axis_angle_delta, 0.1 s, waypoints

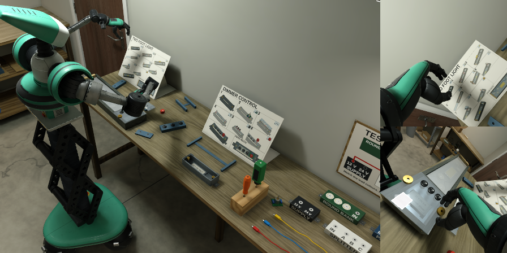R 446 -65 957, 0 0 -100, -19 98 0, 38, tips 15 20 125, 23 73 125, 6 73 125, -10 41 66, -22 39 60. L 603 283 1249, 35 3 -94, -88 34 -32, 40, tips 15 -19 124, 23 -74 125, 6 -74 126, -10 -40 66, -22 -39 60. Base. Camera -537 -1594 2232, 53 58 -62, 74 -67 2

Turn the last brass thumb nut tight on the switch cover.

right position: 0.0 0.2 0.0; rotation: 0.00 0.00 1.00 48.3; gripper: 3.7; thumb: 0.0 0.1 0.0; index: 0.1 -0.1 0.0; ring: 0.0 0.0 0.0; little: 0.0 0.0 0.0
left position: 0.0 0.0 0.0; gripper: 4.0; thumb: 0.0 0.0 0.0; index: 0.0 0.0 0.0; middle: 0.0 0.0 0.0; ring: 0.0 0.0 0.0; little: 0.1 0.0 0.0
base: 0.0 0.0 0.0
